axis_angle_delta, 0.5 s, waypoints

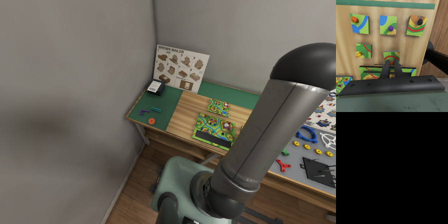R 389 -172 61, 0 0 -100, -99 -12 0, 12. Base. Camera -2 175 724, 51 20 -84, 37 -93 0

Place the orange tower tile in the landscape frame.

position: -2.8 11.9 3.7; rotation: -0.01 0.00 1.00 38.2; gripper: 0.0
base: 0.0 0.0 0.0
